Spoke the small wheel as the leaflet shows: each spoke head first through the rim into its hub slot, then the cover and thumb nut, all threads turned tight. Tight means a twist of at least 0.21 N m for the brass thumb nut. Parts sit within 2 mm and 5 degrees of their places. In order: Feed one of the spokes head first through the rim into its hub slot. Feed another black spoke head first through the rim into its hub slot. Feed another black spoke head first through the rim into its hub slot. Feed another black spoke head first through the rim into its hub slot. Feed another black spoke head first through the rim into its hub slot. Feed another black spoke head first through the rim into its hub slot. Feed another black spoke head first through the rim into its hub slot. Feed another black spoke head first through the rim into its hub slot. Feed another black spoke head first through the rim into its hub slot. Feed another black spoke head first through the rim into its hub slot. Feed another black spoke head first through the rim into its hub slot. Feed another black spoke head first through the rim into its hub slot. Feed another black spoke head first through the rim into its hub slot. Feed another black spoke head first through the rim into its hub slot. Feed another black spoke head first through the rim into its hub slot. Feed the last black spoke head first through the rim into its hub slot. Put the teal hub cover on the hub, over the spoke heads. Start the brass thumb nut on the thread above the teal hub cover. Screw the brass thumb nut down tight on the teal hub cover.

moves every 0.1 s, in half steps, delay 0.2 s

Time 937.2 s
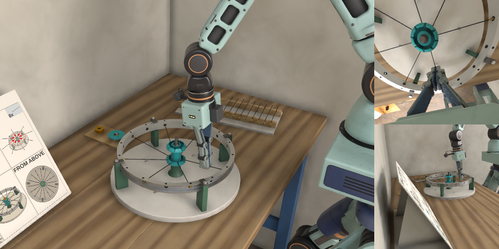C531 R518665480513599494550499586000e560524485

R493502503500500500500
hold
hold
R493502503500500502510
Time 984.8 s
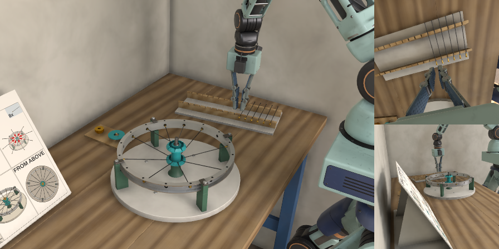C531 R549667564501600499593499464012e565532509

hold
R500518500
R498534502
R498534502
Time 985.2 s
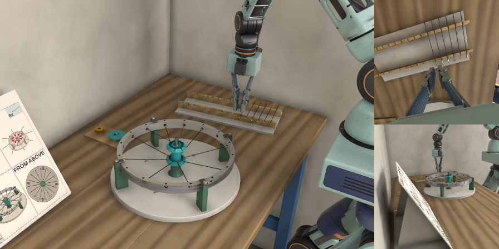C531 R549668564501600500593499463012e565532509

R500526500
R502520498
R502518498
R502510500
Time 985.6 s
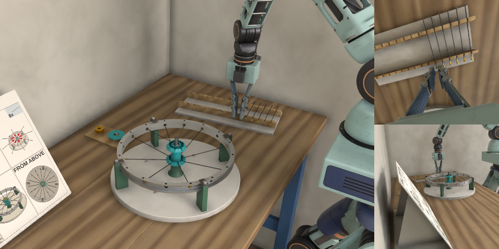C531 R549675564501600499593499463012e563536513

hold
hold
R500500500
R500500500500500500488e493502494
Re493502494
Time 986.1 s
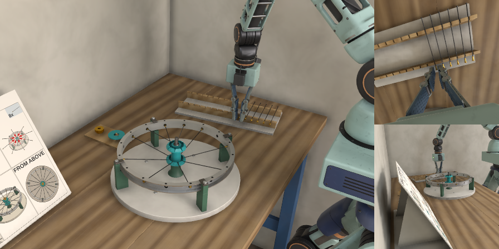C531 R549676564501600499593499463012e563537514

hold
hold
hold
hold
